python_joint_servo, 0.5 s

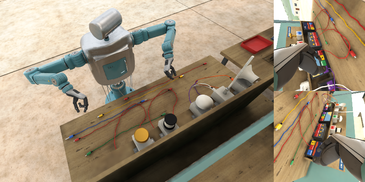R joints 112 93 -82 137 79 -55 -30, 465 -340 243, 63 -33 -71, 44 90 -3, 13, tips 15 27 124, 15 67 126, 6 44 74. L joints 121 93 -108 137 63 -45 -24, 478 338 174, 61 34 -72, -45 89 3, 13, tips 16 -27 124, 15 -67 125, 6 -43 74. Torso joints 240. Base. Camera 1005 -177 995, -54 21 -81, 45 89 -7
right.servo_j([1.962, 1.628, -1.439, 2.385, 1.374, -0.953, -0.524])
right.gripper.move(0.013)
right.move_thumb(0.015, 0.027, 0.124)
right.move_index(0.015, 0.067, 0.126)
right.move_middle(0.006, 0.044, 0.074)
left.servo_j([2.117, 1.623, -1.879, 2.382, 1.108, -0.789, -0.425])
left.gripper.move(0.013)
left.move_thumb(0.016, -0.027, 0.124)
left.move_index(0.015, -0.067, 0.125)
left.move_middle(0.006, -0.043, 0.074)
torso.move(0.240)
base.move(0.000, 0.000, 0.000)

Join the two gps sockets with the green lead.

right.servo_j([1.961, 1.630, -1.440, 2.383, 1.375, -0.951, -0.527])
right.move_thumb(0.016, 0.028, 0.124)
right.move_index(0.015, 0.066, 0.126)
right.move_middle(0.006, 0.043, 0.073)
left.servo_j([2.117, 1.620, -1.879, 2.383, 1.106, -0.790, -0.421])
left.move_thumb(0.016, -0.026, 0.124)
base.move(-0.003, -0.019, 0.000)
